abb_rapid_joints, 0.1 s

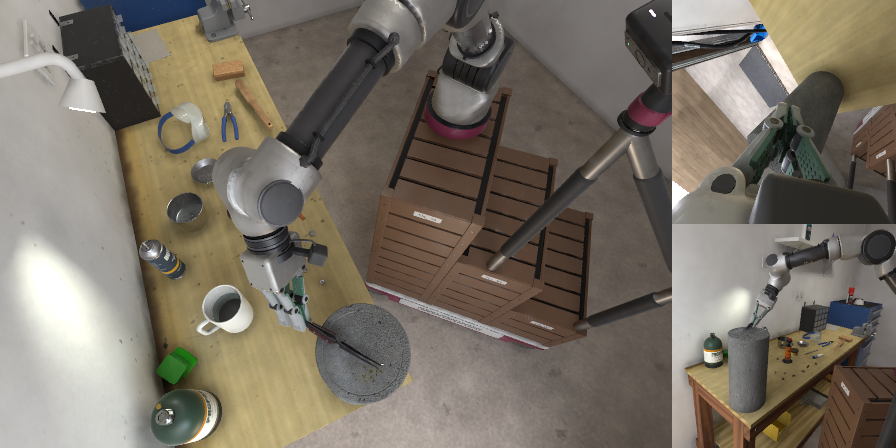R joints -73 39 70 34 55 62, 426 637 1029, -35 44 -83, -17 -90 -41, 2. Camera 301 731 1611, 18 -43 -89, -93 -36 -2
MoveAbsJ [-72.7,38.8,70.1,34.1,55.1,62.2], vmax, fine, tool0;
g_MoveTo 1.7;

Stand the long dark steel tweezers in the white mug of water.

MoveAbsJ [-72.6,38.3,70.2,34.0,55.6,62.4], vmax, fine, tool0;
g_MoveTo 0.3;
